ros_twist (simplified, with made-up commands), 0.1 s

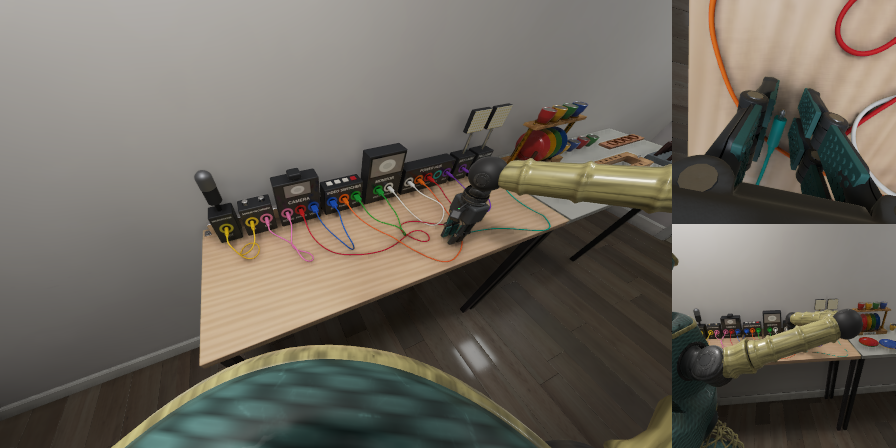R 646 -337 863, -1 1 -100, 91 41 0, 22. Base. Head 5 46. Camera 131 6 1413, 70 6 -72, 8 -100 0

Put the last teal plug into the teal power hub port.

twist: {linear: {x: 0.024, y: -0.051, z: -0.006}, angular: {x: 0.00, y: 0.00, z: 0.00}}
gripper: {position: 0.022}
cmd_vel: {linear: {x: 0.000, y: 0.000}, angular: {z: 0.00}}
head: {pan: 0.00, tilt: 0.00}
